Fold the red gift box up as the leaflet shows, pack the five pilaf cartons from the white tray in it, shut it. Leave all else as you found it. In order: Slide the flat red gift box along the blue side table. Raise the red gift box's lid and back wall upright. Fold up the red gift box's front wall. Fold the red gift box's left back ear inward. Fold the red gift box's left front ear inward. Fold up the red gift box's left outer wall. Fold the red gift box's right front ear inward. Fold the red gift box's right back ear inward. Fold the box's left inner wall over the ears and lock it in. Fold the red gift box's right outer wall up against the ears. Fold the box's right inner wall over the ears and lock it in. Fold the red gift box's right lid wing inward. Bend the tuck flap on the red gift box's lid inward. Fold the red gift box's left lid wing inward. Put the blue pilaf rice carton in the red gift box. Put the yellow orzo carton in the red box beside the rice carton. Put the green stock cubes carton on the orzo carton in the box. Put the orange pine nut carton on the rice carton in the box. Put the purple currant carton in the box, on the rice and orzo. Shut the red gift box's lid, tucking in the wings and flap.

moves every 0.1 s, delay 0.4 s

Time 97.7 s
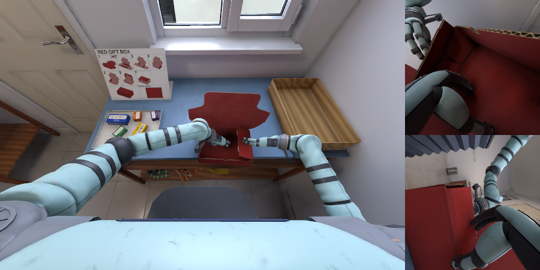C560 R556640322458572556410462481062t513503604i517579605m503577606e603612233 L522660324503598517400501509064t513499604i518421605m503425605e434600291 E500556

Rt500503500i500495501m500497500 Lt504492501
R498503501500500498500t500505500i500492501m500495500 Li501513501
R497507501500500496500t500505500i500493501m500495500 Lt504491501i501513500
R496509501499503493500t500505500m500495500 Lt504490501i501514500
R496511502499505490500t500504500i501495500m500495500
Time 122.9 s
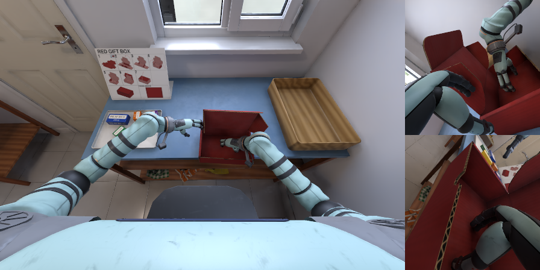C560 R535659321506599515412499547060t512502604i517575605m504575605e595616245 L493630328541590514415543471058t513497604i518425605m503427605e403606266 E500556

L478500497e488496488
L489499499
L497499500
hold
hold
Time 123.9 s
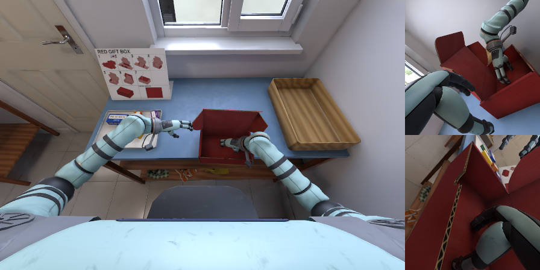C560 R535659321506599515412499547060t512503604i517575605m504575605e594616246 L480630327541590514415543470061t513497604i517424605m503424605e395603261 E500556

R493495507509487496500 L451495518494484502500
R493498509511486496500 L451495518494484502500
R493499510511486496500e498499509 L451496519493484503500
R493499510511486496500 L451496519493484503500
R493500510511486496500 L451495519493484502500
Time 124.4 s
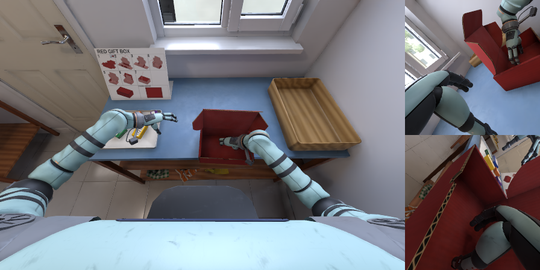C560 R534657323509597523407500538060t512503604i518575605m504575605e595615247 L458629335535593513423537448081t512509603i517413604m503412605e387597258 E500556

R493500510511486495500 L451495519493484502500
R494500510510486495500 L451495519494485503500
R495499512509487496500 L452495518494485503500
R496500516508490498500 L452496518493484503500
R497500520505493499500 L451495519493484503500
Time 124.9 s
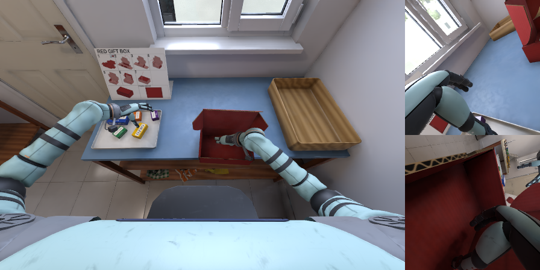C560 R529657329508589545401503511060t512503604i518575605m504576605e595614252 L431627346528595510442525423081t512509603i517412604m503412605e379587256 E500556

R499500525502496499500 L451496519493484503500
R499500527500497500500 L452497519494484503500
R499499526500497500500 L454499518494485503500
R499497519500497500500 L460504516494486503500
R500494508 L469509513495488503500
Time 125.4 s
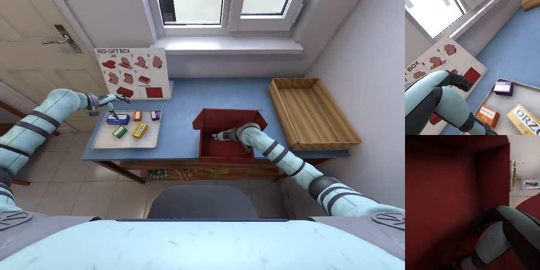C560 R527657339503582558401508493060t513503604i518575605m504576605e595610261 L403625356522597504466512407081t512509603i517412604m503412605e377579261 E500556

R502487491499500502500 L482508507497492502500
R503479477498502504500e513501485 L494505502
R506471470494505507500e518500481 L499501499500499502500
R510465471491507509500
R515465473490508511500
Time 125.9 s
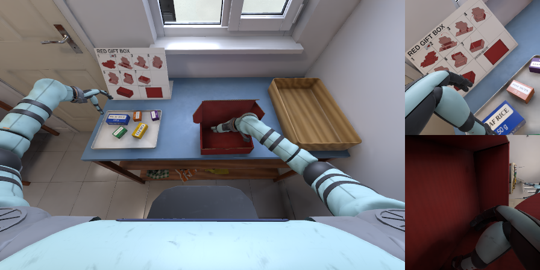C560 R526656348500582557401508488060t513503604i518575605m504576605e593606271 L381628365518598498491500400081t512509603i517412604m503412605e380575270 E500556

R521466476489508512500 L502498500500500500500
R528469477488508513500
R533471477488509513500
R536474478488509512500e529480472
R539477481489508512500
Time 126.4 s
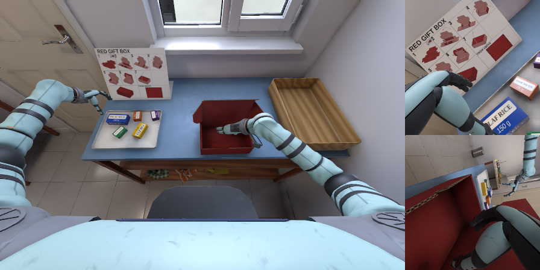C560 R531640333492589546400492500060t513503604i518575605m504576605e604604262 L380629366517599498493499400081t512509603i517412604m503412605e381576272 E500556

R542480483489509513500
R545484485488509512500
R546485487488509512500
R546485488489509512500
R547485489489509512500 L500499499
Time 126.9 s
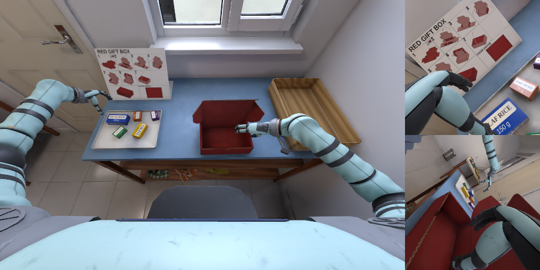C560 R549626322477593529406471519060t513503604i518575605m504576605e620593248 L380629366517599498493499400081t512509603i517412604m503412605e381576272 E500556

R547485490489509513500
R547485492489509512500
R545486494489508511500
R535489495491506509500e500499493
R524493496494504506500e497506495
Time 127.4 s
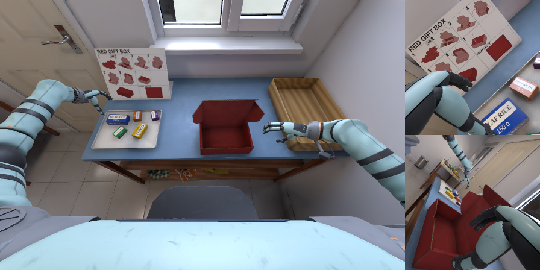C560 R573618315460590514420457542060t513503604i518575605m504576605e629582232 L380629366517599498493499400081t512509603i517412604m503412605e381576272 E500556

R512496498497503503500
R504498499
hold
hold
hold
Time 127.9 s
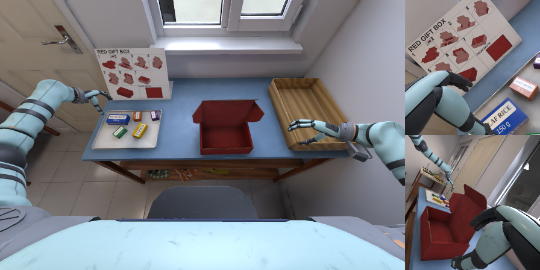C560 R590612312447584506432453557060t513503604i518575605m504576605e630579226 L380629366517599498493499400081t512509603i517412604m503412605e381576273 E500556

hold
R500498498 L500498498
R500498497
L500498498
R500499499
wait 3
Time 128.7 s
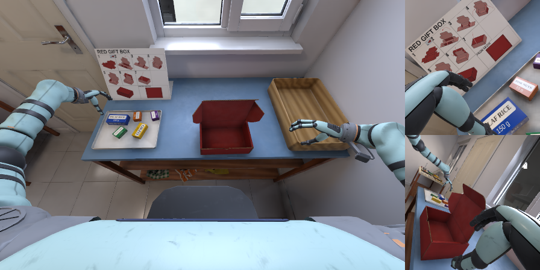C560 R591612311446584506434453558060t513503604i518575605m504576605e630579225 L380629366517599498493499400081t512509603i517412604m503412605e381576272 E500556

L500498499
hold
R500499499 L500499499
R500504499e496515501 L500505499e502511501
R500513499e492530501 L500514499e502522501
R500521500e492536501 L500522499499500500500e501528501
R500524500e493535502 L500524500e500529501
R500523499e494532501 L500523500e499528500
R499519498e496527501 L500518499e497524499
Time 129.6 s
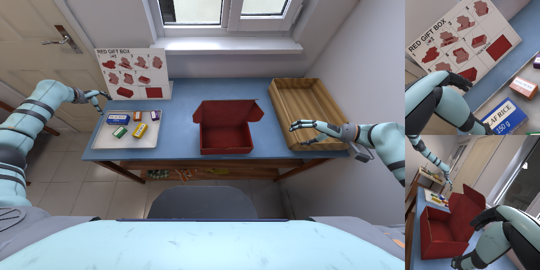C560 R591612311446584506433453558060t513503604i518575605m504576605e629581225 L380630365517599498493499400081t512509603i517412604m503412605e381577272 E500556

R499511498e499522501 L500510499501500500500e494520498
Re500514501 L499501498e495512498
hold
L500496499
hold
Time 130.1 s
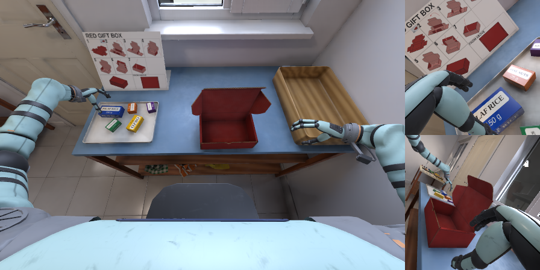C563 R591613305446584506434453558060t513503604i518575605m504576605e625586219 L380630360517598497493498400081t512509603i517412604m503412605e381579266 E500556

hold
hold
hold
hold
hold
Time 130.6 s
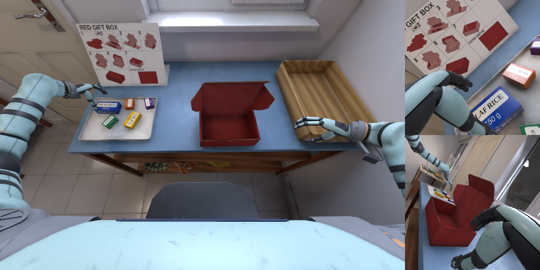C564 R591609304446584506434453558060t513503604i518575605m504576605e625586217 L380627358517599498493499400081t512509603i517412604m503412605e379578264 E500556

hold
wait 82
L501505499501499500500t500495501i500503501m500502500
L501513498t500491501i500509501m500505500
L501521498501498500500
L501525498t500494500m500505500
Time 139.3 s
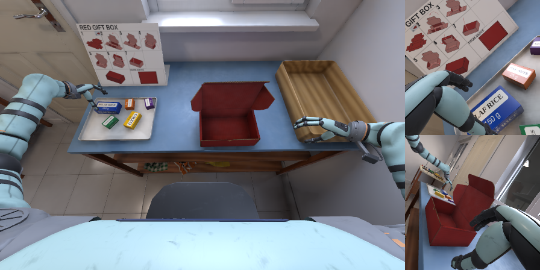C564 R591610304446584506434453558060t513503604i518575605m504576605e625586217 L380627358517599498493499400081t512509603i517412604m503412605e379578264 E500556

L501522498t500495500i500505500m500505500
L501515499500499500500t500495500i500505500m500505500
L500508499t500494500i500505500m500505500
L500502499t500495500i500505500m500505500
Lt500495500i500505500m500505500
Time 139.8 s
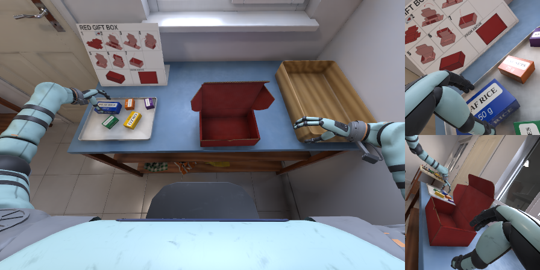C564 R591610304446584506434453558060t513503604i518575605m504576605e625586217 L380636357517598499495500400070t513501605i517421605m503416605e381583264 E500556

Lt500495500i500505500m500505500
Lt500501500i501500500m500505500
Lt500501500m500505500
Lm500505500
Lt500496500i500502500m500500499
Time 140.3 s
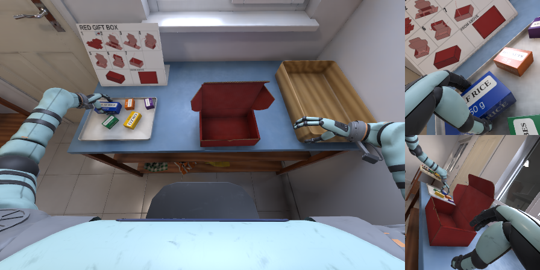C564 R591610304446584506434453558060t513503604i518575605m504576605e625586217 L380641357517598499496500400057t513494604i517427605m503423605e383585264 E500556

L500498499t500491500i499505500m500501500
L500496499t501486500i499508500m500501500
L500489499m500503500
L501480499t501489499i500508499m500505499
L508471496
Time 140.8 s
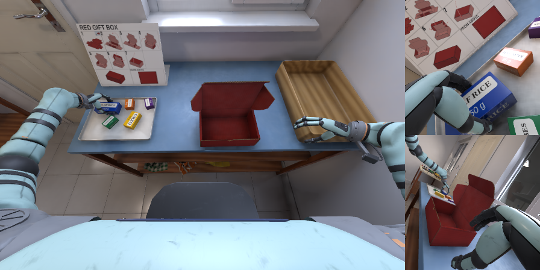C564 R591610304446584506434453558060t513503604i518575605m504576605e625586217 L380641357517599499496500400054t513495604i518428605m503428605e383585264 E500556

L516466492i500509500
L527468488i500507500m500504500
L538473484
L545481481
L548488480500499499500
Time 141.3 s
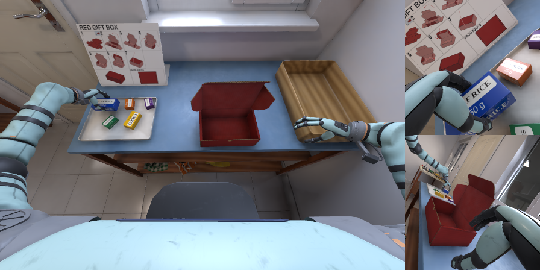C564 R591610304446584506434453558060t513503604i518575605m504576605e625586217 L383631356517599500496500400051t513493605i518429605m503428605e380581262 E500556

L549492480
L550494480
L550494480500500500500
L550494480e508513504
L550495480
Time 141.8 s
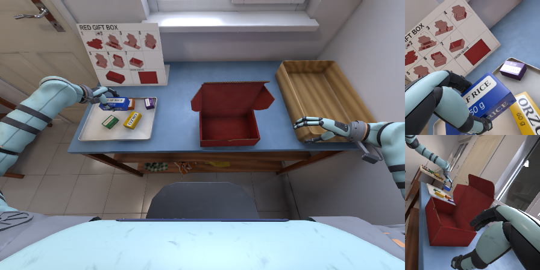C564 R591610304446584506434453558060t513503604i518575605m504576605e625586217 L405621348517599500497501400051t513493604i518429605m503428605e374576254 E500556

L549495480500499499500
L548496478
L548497476
L548497476
L547498475
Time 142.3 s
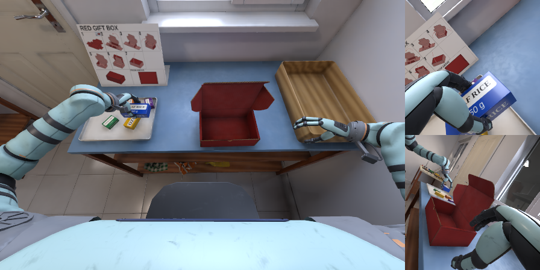C564 R591610304446584506434453558060t513503604i518575605m504576605e625586218 L432620337517599500498501400051t513493604i518429605m503428605e377581255 E500556

L546498475500499500500
L546498475
R500498499 L547498477
L548498479499500499500t500489499
L549498486
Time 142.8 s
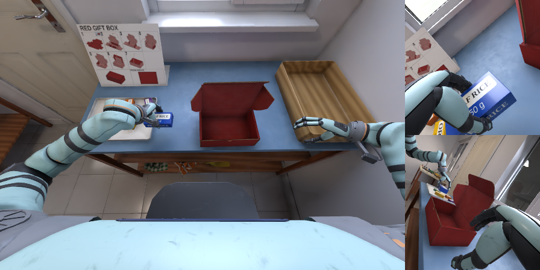C564 R591610304446584506434453558060t513503604i518575605m504576605e625586218 L459619324517599501499501400051t513493604i518429605m503428605e387591262 E500556

L551499493
L551499499
L551498503500499500500
L551498507e550499517
L551499510e545492519
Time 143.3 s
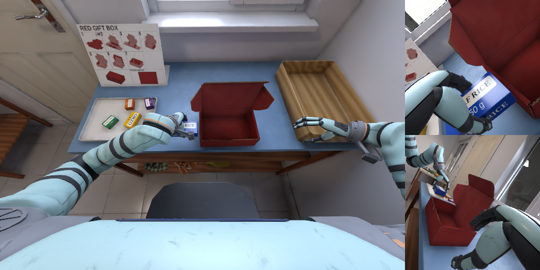C564 R591610304446584506434453558060t513503604i518575605m504576605e625586218 L486619314517598500500500400051t512493604i518429605m503428605e409605271 E500556

L550500512e543488517
L549499513e543486516
L548499513501499499500e541483514
L546499512e538480513
L536498509e528478514
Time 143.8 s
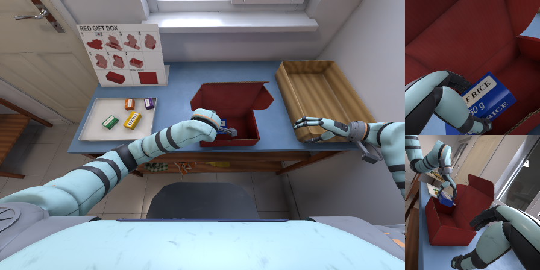C564 R591610304446584506434453558060t513503604i518575605m504576605e625586218 L514619318516599500501500400051t512493604i518429605m503428605e437607280 E500556

L523499506e516480514
L510498504e507487509
Le501495503
L498498500
hold
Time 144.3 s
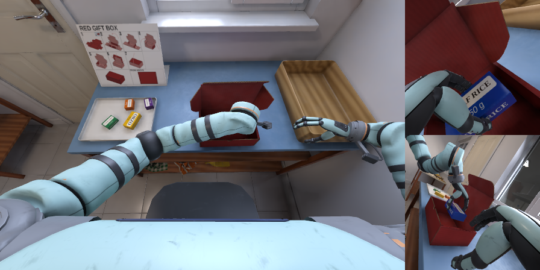C564 R591610304446584506434453558060t513503604i518575605m504576605e624586217 L538620324516599501502501400051t512493604i518429605m503428605e459597287 E500556

hold
hold
L498498500
hold
hold
hold
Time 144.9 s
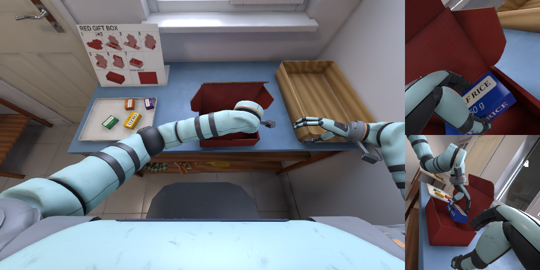C564 R591610304446584506434453558060t513503604i518575605m504576605e625586217 L540620325517599501502501400051t512493604i518429605m503428605e460594289 E500556

L499506499
L500515500
L500526500
L499534500e498504498
L499533499e499503498
L499527499e500503497
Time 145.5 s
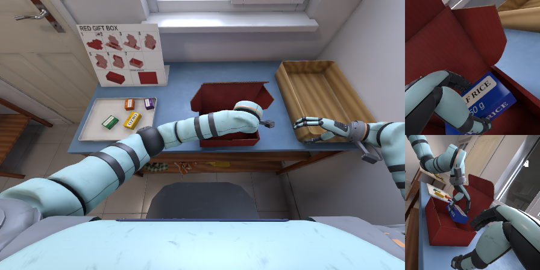C564 R591610304446584506434453558060t513503604i518575605m504576605e625586217 L540621325517599501502501400051t512493604i518429605m503428605e460594289 E500556

L499517499e501502498
L499508499
L499502499
hold
hold
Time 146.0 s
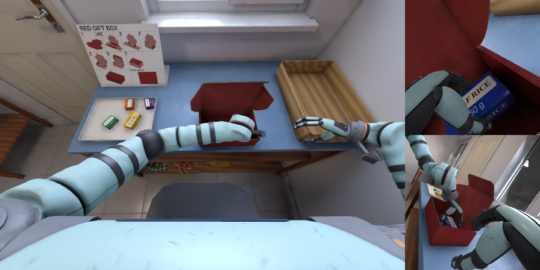C564 R591610304446584506434453558060t513503604i518575605m504576605e625586217 L540638325517599501502501400051t512493604i518429605m503428605e459596287 E500556

L499499499500499500500t500494500i500504500m500502500
Lt500501500i500501500m500501500
Li500499500m500499500
Lt500501500i500498500m500498500
Lt500502500i500497500m500497500
L499498499t500503500i500497500m500497500
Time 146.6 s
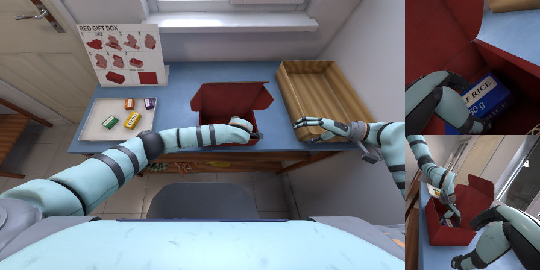C564 R591610304446584506434453558060t513503604i518575605m504576605e625586217 L540641325517599501503501400052t512493604i518429605m503428605e459597287 E500556

Lt500508500i500492500m500492500
Lt500509500i500491500m500491500
Lm500493500
hold
Lt501501500
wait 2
